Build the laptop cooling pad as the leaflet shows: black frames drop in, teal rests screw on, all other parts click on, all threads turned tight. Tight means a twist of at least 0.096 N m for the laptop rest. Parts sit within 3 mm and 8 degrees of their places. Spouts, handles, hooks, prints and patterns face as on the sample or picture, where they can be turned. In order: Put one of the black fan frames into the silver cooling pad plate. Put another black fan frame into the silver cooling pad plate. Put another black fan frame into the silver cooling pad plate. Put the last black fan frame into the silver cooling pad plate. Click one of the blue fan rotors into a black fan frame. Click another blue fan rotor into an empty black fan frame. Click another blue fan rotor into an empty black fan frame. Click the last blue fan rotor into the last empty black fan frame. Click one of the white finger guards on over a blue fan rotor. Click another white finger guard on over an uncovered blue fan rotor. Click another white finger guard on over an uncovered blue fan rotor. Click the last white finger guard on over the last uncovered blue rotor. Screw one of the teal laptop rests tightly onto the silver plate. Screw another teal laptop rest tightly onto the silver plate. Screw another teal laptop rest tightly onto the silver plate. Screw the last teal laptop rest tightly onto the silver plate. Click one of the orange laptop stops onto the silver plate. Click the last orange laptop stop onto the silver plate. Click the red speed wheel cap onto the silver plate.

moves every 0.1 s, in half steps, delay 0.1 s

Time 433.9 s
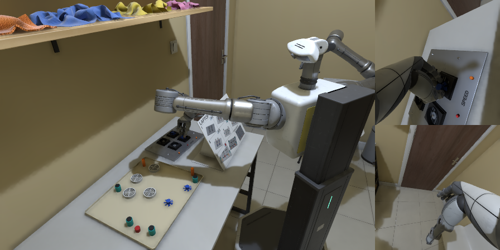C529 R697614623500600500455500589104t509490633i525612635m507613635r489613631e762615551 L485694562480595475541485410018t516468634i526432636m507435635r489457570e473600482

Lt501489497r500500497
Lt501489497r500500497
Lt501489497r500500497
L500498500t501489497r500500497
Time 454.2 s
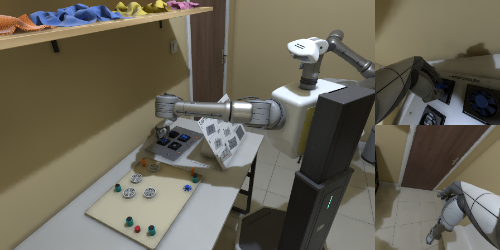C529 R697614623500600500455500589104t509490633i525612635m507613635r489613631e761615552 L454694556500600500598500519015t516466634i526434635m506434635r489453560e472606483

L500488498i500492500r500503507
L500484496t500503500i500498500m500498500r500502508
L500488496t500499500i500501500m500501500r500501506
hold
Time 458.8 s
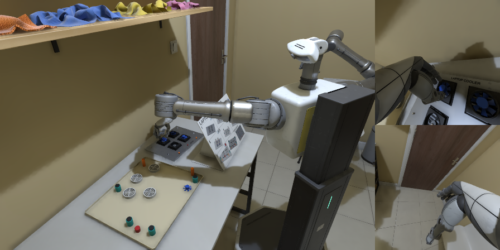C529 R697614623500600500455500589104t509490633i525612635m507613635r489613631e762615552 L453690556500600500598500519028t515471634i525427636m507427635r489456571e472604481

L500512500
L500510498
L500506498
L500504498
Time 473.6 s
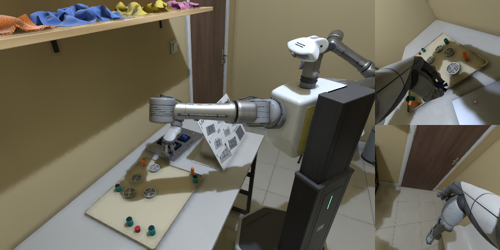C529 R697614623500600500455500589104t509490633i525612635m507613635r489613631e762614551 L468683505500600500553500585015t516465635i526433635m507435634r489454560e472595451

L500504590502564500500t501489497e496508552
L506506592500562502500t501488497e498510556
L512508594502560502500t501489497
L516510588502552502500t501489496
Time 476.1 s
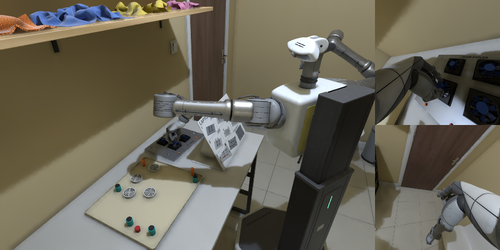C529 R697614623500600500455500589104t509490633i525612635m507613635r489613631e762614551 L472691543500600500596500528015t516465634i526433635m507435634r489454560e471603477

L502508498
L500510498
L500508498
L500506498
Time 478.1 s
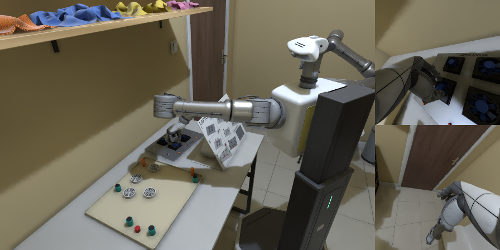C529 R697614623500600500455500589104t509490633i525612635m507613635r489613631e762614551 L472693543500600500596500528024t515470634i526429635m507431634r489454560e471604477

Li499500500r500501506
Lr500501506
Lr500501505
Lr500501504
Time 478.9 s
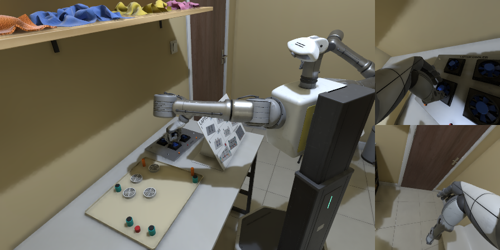C529 R697614623500600500455500589104t509490633i525612635m507613635r489613631e762614551 L472691543500600500596500528022t515469634i526430636m507431635r489456571e471603477

Lt501496500i500506500m500505500
Lt501496500i500505500m500505500
Lt501496500i500504500m500504500
Lt500499500m500501500
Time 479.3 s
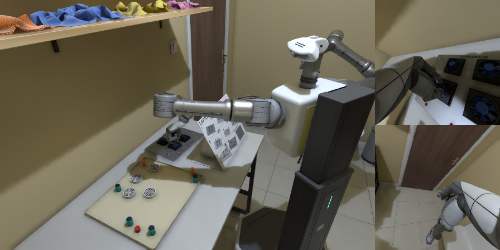C529 R697614623500600500455500589104t509490633i525612635m507613635r489613631e762614551 L472691543500600500596500528010t516463634i526437636m507437635r489456571e471603477

Lt501491497i499506498m500505498r500500499
L502502498t500499500i500501500m500501500r500500501
L502508498t500497499i500502499m500502499
L500512498t500491497i499504498m500504498r500500498
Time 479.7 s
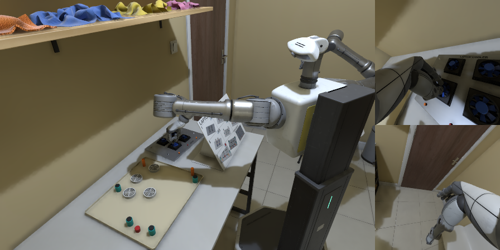C529 R697614623500600500455500589104t509490633i525612635m507613635r489613631e762614551 L472692543500600500596500528000t517457633i525442635m507441634r489456570e471603477

L500514498t500501501i500498500m500498501r500501500
L500516498i500498501
L498522498t500497499i500502500m500499501r499500500
L498526498t500491497i499505499m500502500r500500497
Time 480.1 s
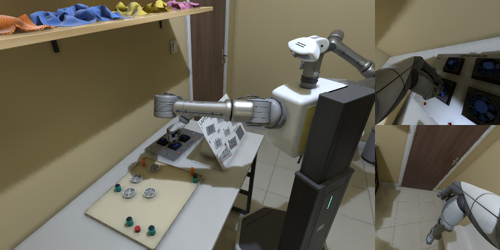C529 R697614623500600500455500589104t509490633i525612635m507613635r489613631e762614551 L472693543500600500596500528000t517456633i525441635m507443633r489457571e472604478

L498528496t500491497i499506498
L498530496t500492497i499505498r500500497
L496532496t500494498i499505498m500500501r500500497
Lt500495499i499504499r500500497
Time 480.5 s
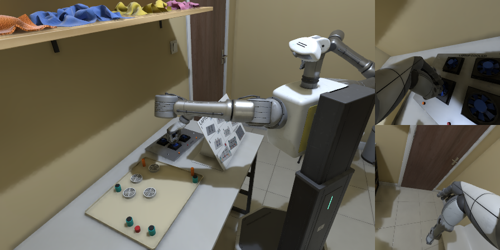C529 R698615623500600500455500589104t509490633i525612635m507613635r489613631e762614551 L472693543500600500596500527000t518456633i526441635m507445632r489457568e472604478

Lt500495499r500499497
Lt500493498i499505498r500499497
Lt500494498i499504498r500499497
L496528496t500496499i499503499m500499502
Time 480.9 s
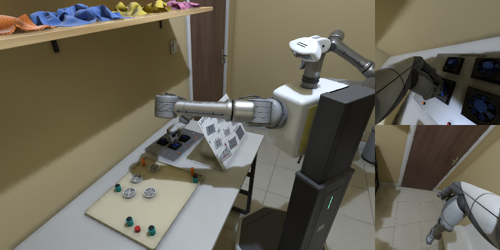C529 R698614623500600500455500589104t509490633i525612635m507613635r489613631e762614551 L472693543500600500596500527000t518456633i525441635m507445632r489456564e472604478

L496510496t498505501i500495501m500490503r500500501
L494490492t496522502i501481502m500478504r500501506
L484478472t494534502i501470501m501465504r500500508
L476472446500502500500t495531500i500470499m500472501r500501506
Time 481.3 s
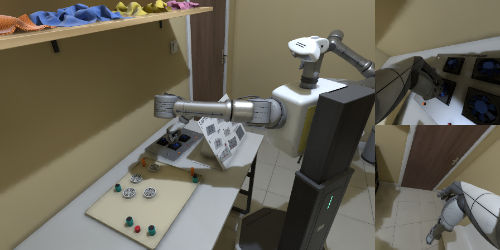C529 R697615623500600500455500589104t509490633i525612635m507613635r489613631e762614551 L472693543500600500596500527008t517461633i526436636m507438634r489456564e471604477

L466478420502506500500t497518499m500481499r500500504
L456488406500508500500
L450494402500510500500i500498500m500496500
L448498404500512500500
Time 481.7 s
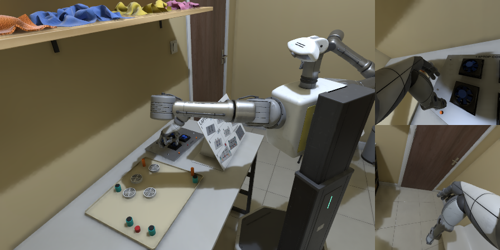C529 R697614623500600500455500589104t509490633i525612635m507613635r489613631e762614551 L464688528500600500597500524068t512491634i526407635m507407635r489457571e471597460

L452502404500512500500
L454504406500512500500
L458506414500510500500
L462510426500506502500
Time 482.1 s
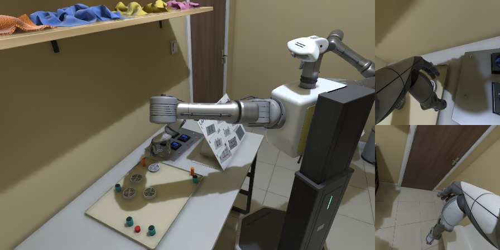C529 R697614623500600500455500589104t509490633i525612635m507613635r489613631e762614551 L453689508500600500599500514069t512492634i526406635m507406635r489456571e475590439

L472514444
L480518462500502500500
L490518478
L496514490
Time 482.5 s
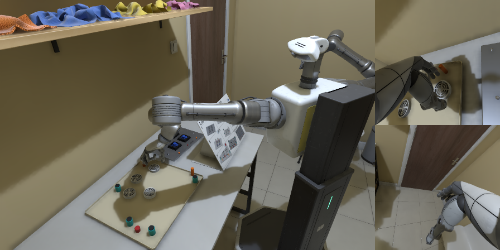C529 R697614623500600500455500589104t509490633i525612635m507613635r489613631e762614551 L447692495500600500599500511069t512492634i526406635m507406635r489456571e478587430

L500510496
hold
hold
hold
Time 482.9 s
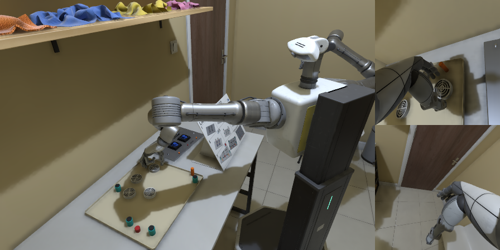C529 R697614623500600500455500589104t509490633i525612635m507613635r489613631e762614551 L446694494500600500599500511069t512492634i526406635m507406635r489456571e478588430

hold
hold
L502500500
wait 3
L500508498
L500516496
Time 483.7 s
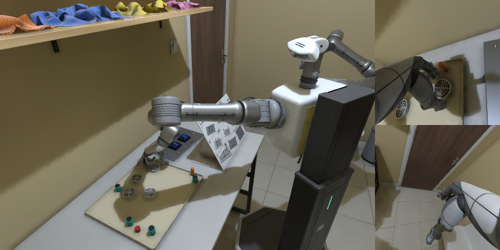C529 R697614623500600500455500589104t509490633i525612635m507613635r489613631e762614551 L446695494500600500599500511069t512492634i526406635m507406635r489456571e478588431

L500518498
L500516498
L500512498
L500506498
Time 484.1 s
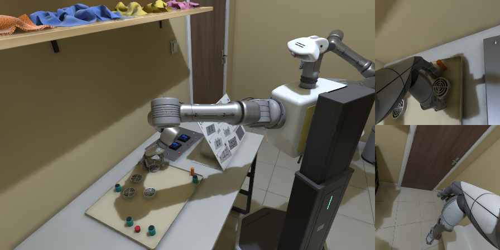C529 R697614623500600500455500589104t509490633i525612635m507613635r489613631e762614551 L446698494500600500599500511069t512492634i526406635m507406635r489456571e477590432

L500502498
hold
L502500498
hold
hold
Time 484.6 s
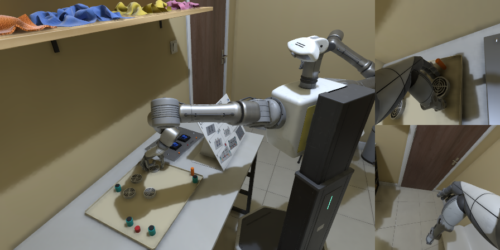C529 R697614623500600500455500589104t509490633i525612635m507613635r489613631e762614551 L446700494500600500599500511069t512492634i526406635m507406635r489456571e477590433

hold
Lt501495500i500504500m500504500
Lt501492500i500507500m500507500
Lt502489500i500510500m500510500
Lt501495500i500505500m500505500
Lt500501500i500505500m500501500
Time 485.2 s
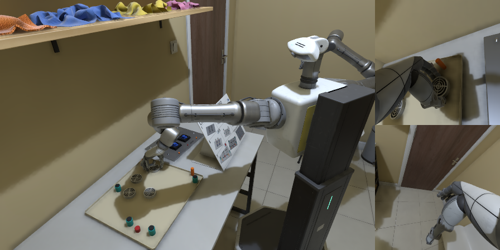C529 R697614623500600500455500589104t509490633i525612635m507613635r489613631e762614551 L446700494500600500599500511054t513484634i526414635m507413636r489456571e477590433

Lt500498500i500501500m500501500
Lt500492500i499503500m500503499r500500498
Lt501486499i499504500m500506499r500500497
Lt501488499r500500497
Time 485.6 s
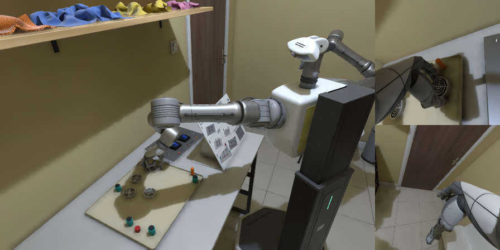C529 R697614623500600500455500589104t509490633i525612635m507613635r489613631e762614551 L446700494500600500599500511054t513484634i526415636m507414635r489456570e477590433

Lt501488498i500507499m500507498r500500497
L500496500t501489499m500507499r500500497
L502482500t500489499r500500497
L502466504t501488498r500500497
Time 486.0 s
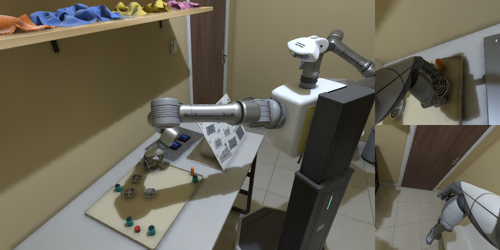C529 R697614623500600500455500589104t509490633i525612635m507613635r489613631e762614551 L446699494500600500599500511052t513484634i526415635m507415635r489456566e477590433

L506452520500506500500t501487499r500499497
L512444538500512500500t501487499i499505500r500499497
L518448564500520500500t501488499r500499497
L522460586500528500500t501487499e488500532
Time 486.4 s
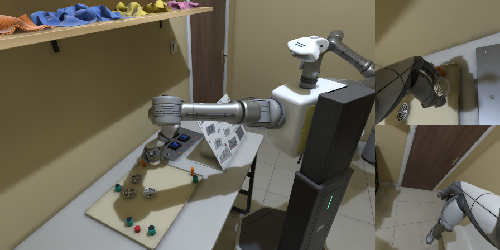C529 R697614623500600500455500589104t509490633i525612635m507613635r489613631e762614551 L448689500500600500600500505052t513484634i526415636m507415635r489455563e478587431

L524472596500532500500t501488498i499506499r500499498e484504546
L526482598502534500500t501488498
L528488598502536500500t501488498r500498499
L526492596502536500500t501488498
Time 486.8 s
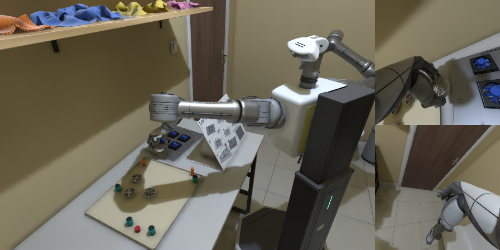C529 R697614623500600500455500589104t509490633i525612635m507613635r489613631e762614551 L453683521500600500598500480052t513484634i526415635m507415636r489454560e475588439

L524496594502536500500t501488499
L526500592500536500500t501488499
L526500596500536500500t501488499
L526500598502536500500t501487499
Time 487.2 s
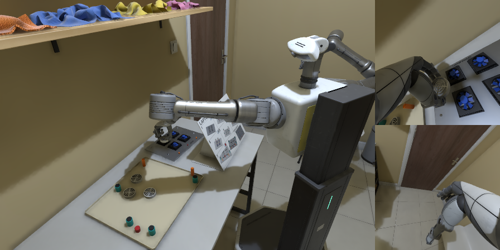C529 R697614623500600500455500589104t509490633i525612635m507613635r489613631e762614551 L459683543500600499589500454052t513484634i526415635m507415636r489453560e472592452

L526502598502534500500t501487499e496514572
L526506598502532500500t501488499e498520574
L524508590502526500500t501488498e500524568
L520514574502520500500t501488498e504520564
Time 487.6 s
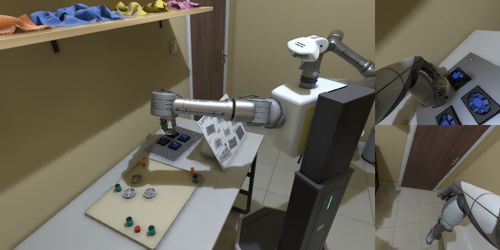C529 R697614623500600500455500589104t509490633i525612635m507613635r489613631e762614551 L465684565500600499574499433052t513484634i526415635m507415636r489453560e471596467

L516516556502512500500t501488498e504522550
L510518538502506500500t501488499e504520540
L504518520t501488499e502518522
L502516506t501488499e502512514
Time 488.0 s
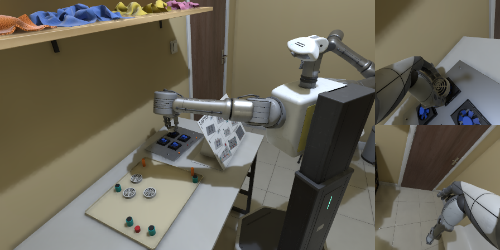C529 R697614623500600500455500589104t509490633i525612635m507613635r489613631e762614551 L468688576500600499568499427052t513484634i526415635m507415636r489453560e472600478

L500510498t501487499e502504508
L500506498t501487499e500508502
Lt501487499e500504502
Lt501488498
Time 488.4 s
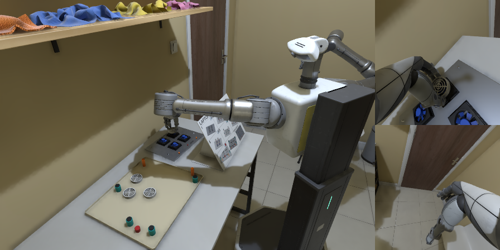C529 R697614623500600500455500589104t509490633i525612635m507613635r489613631e762614551 L468690577500600500569500427052t513484634i526415635m507415636r489453560e472602480

Lt501488498
Lt501488498
Lt501488499
L502500498500502500500t501488499
